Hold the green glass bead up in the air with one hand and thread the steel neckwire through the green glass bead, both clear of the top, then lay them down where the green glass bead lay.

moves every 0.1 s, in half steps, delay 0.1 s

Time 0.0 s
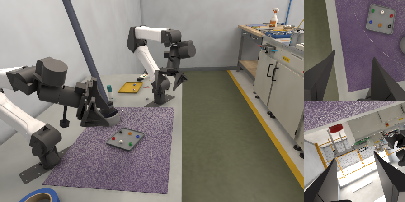C526 R462579384585547522487478597075 L511581438475583450408495539075

hold
L498500497498506497500
L494500495496516491494
L487500489493532480500
L480500483488550469495
L475502476483562460500
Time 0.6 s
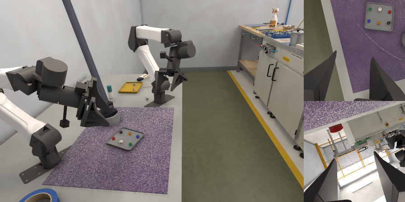C526 R462579384585547522487478597075 L509581437474583451414503551064

L471502474480570455496
L469504471478574454500
L469506471478576454495
L470508470478576454500
L471508471477576452495
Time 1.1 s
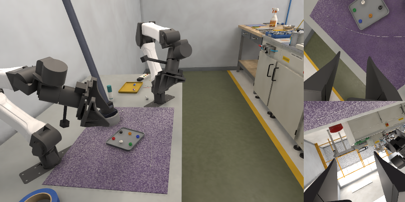C526 R462579384585547522487478597075 L502582431475584452463537585055

L471508471476574453500
L471508471475574456495
L470510470475574456500
L472514469474574455496
L472518469474574455500
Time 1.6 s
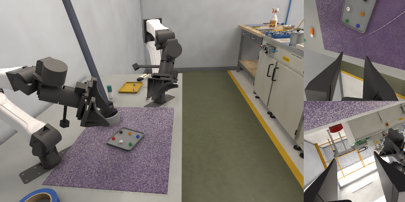C526 R462579384585547522487478597075 L494584424476584451532555578041

L470520470472574456495
L469518471471574457500
L468518469471572457495
L466520468470572455500
L466522468468572456495
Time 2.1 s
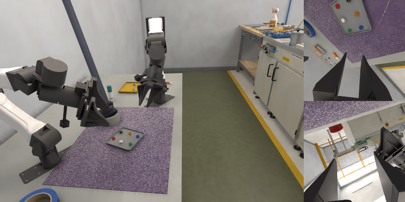C526 R462579384585547522487478597075 L487588418475581447584546530031

L466524468465574456500
L466528468465574456496
L468532469466568458500
L468536469470562462500
L471544471479546471500
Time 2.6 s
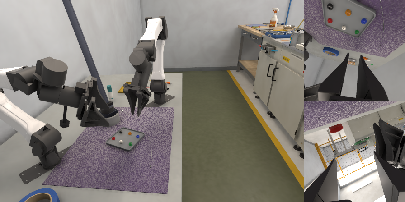C526 R462579384585547522487478597075 L479595411470576442594514469022

L480550473487528482500
L486546478493514490500
L493536483
L498524487
hold
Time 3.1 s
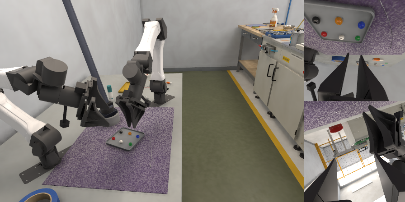C526 R462579384585547522487478597075 L475604406468575442588501452022

hold
hold
L498506494500500500500
L495514486501498502500
L489526475502494503500
L484534465505490506500
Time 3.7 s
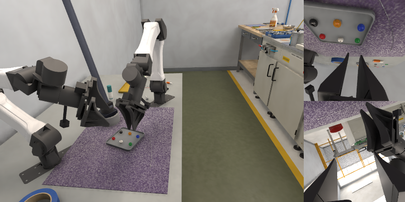C526 R462579384585547522487478597075 L475606404468575443588501452022

L486538463505488506500
L486536471502490506500
L493530480501494504500
L497520490
hold
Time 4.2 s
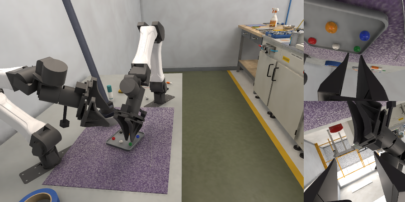C526 R462579384585547522487478597075 L472614398469576442591506458022

hold
L499502498
hold
hold
L500504500
L500506500
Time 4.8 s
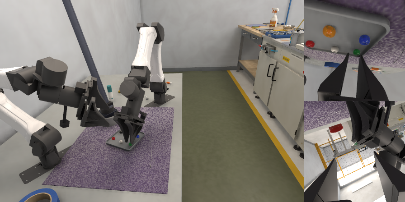C526 R462579384585547522487478597075 L472616398469576443591506459022

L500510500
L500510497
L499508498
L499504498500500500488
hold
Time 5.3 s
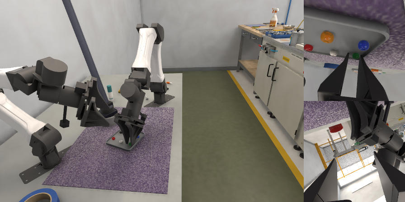C526 R462579384585547522487478597075 L472617398469576443591506459022

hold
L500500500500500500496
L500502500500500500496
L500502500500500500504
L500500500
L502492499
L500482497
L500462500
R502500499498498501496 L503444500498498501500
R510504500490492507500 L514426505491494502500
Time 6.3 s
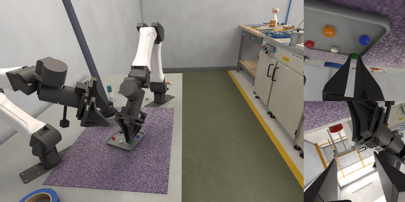C526 R462579384585547522487478597075 L472614398469576443591506459013

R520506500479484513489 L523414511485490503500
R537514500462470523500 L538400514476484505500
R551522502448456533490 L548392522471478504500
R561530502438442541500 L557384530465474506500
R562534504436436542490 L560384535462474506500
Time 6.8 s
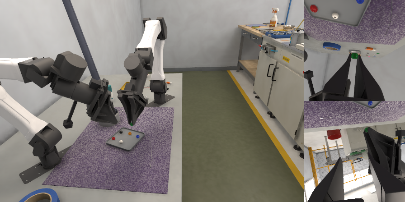C526 R469581384574563524471497596051 L478593400472565429594503466013

R561540502439428542500 L561388539462472506500
R559546499444424541490 L562394541462472506500
R559554499446418542500 L568394542458470506500
R558558497452416543493 L570398545455468506500
R555560497456416542500 L574398547450466507500
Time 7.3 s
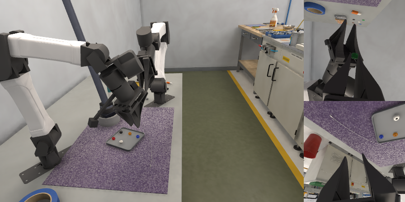C526 R483590384535592518421519558031 L492566408488536408599500487013

R548562497464420539496 L576402549449466508500
R534564500472436530500 L576408549448466506500
R526562501481454521500 L573412546449468505500
R514548502489476513500 L559432536461474504500
R507534500496490505500 L541456525472482503500
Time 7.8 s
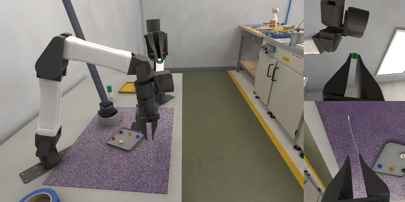C526 R493605384503600502400502502020 L509544419512497401599505512013

R504518499 L525476514484490502500
hold
L504494502497498500500
L500498500
hold
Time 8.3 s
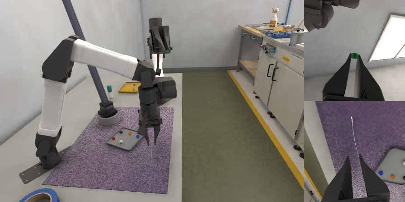C526 R494609384500600500400500498020 L514538422520485403598508519013

R500504500
R499510498498498501500
R498518497498500501500
R496528498497500502500
R494536499496502501497
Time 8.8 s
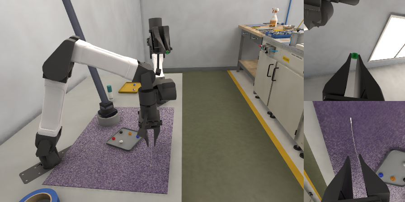C526 R493611384500600500400500498020 L514538422520485403598508519013

R496538498
R499534498
R500526500
R500518500
hold
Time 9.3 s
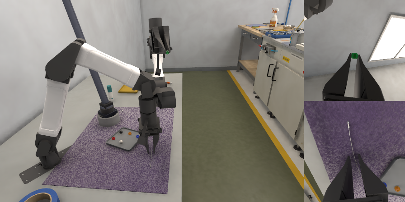C526 R493618384499600498400499499017 L514538422520485403598508519013

hold
hold
R502504499
R502508499
R500510500
R500510500
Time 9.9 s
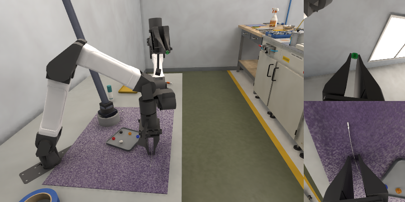C526 R493619384499600498400499499017 L514538422520485403598508519013

R500512500
hold
R501510502
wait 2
R501508502501500502483
hold
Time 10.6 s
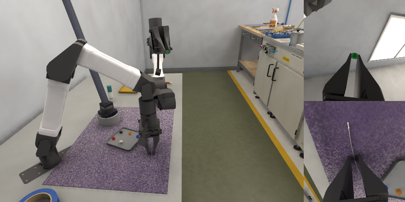C526 R493619384499600497400499499017 L514538422520485403598508519013

hold
hold
hold
hold
R502502503
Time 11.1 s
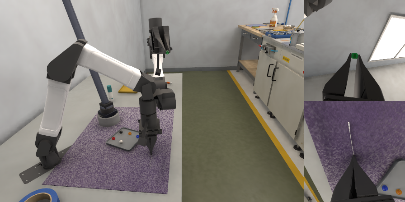C526 R493619384499600497400499499000 L514538422520485403598508519013

R502496503
R502486506502502499500
R500474510502504496500
R497460517504506492500
R495450524505508489500
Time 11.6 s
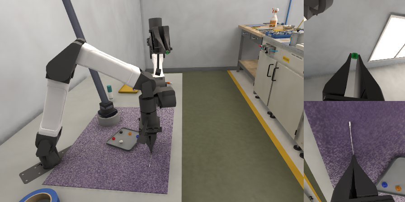C526 R493616385500600498400500500000 L514538422520485403598508519013

R491438529505512486500
R489430533507514485500
R488418538510518483500
R489410545513524481500
R486402552516528478500
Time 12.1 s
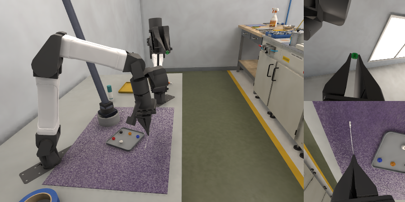C526 R491600392513599502401512512000 L514538422520485403598508519013

R481396559521532477500
R479390565525538477500
R480386571531544478500
R480388574535546480500
R478394571540546483500
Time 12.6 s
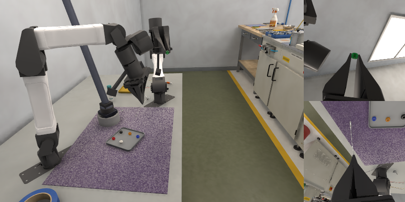C526 R488575407534593514413525544000 L514538422520485403598508519013

R479400565544548485500
R479404560546550488500
R483408552548552492500
R483414545551552495500
R487418537555552497500
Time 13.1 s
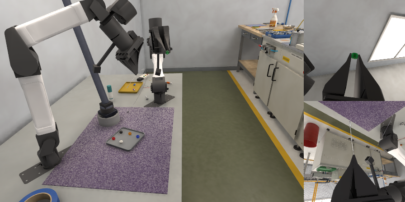C526 R484553421552580529441510580000 L514538422520485403598508519013

R489420528557552500500
R489424518558552502500
R490430507558552505500
R494438495556552506500
R497444485556552506500
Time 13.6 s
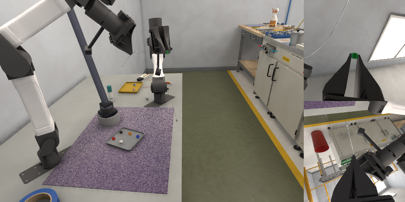C526 R481536425565567537480468593000 L514538422520485403598508519013

R497452472556552506500
R499460461555552507500 L499496498497500500500
R498464450555552507500 L492490496496504498500
R497468442555552507500 L480480493491508494500
R497472438556554506500 L461466487485518489500
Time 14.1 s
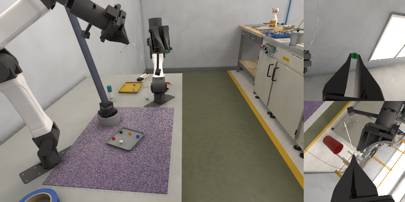C526 R481526417576555533519431570000 L513537422518484403598508517013

R496476434556556506500 L441452481478524484500
R494480430555554504500 L433444480476530481500
R495484429554552503500 L429442480473530480500
R496488431551550502500 L425438478470532480500
R497492432547546503500 L423436477467530479500
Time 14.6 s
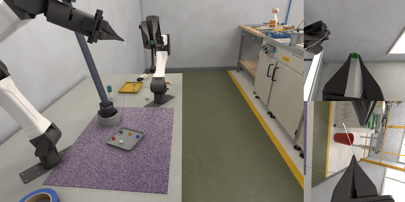C526 R480522401586547519544412520000 L499526417496466406600497496013

R497494438541540502500 L424438474467530479500
R497494445537536500500 L430446472470526482500
R497492452533532498500 L444462467477522485500
R498492457529528499500 L461474467483514490500
R498494467523522498500 L475486473491508494500
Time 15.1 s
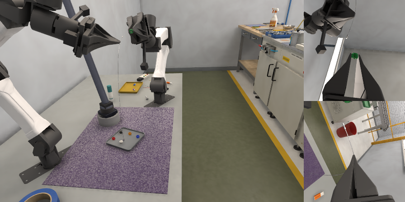C526 R479521387589545506545413478000 L484515410472449419596482479013

R498496474518516497500 L487494479495504496500
R498496484513510498500 L495496489
R500496490509506498500
R501496494504504499500
hold
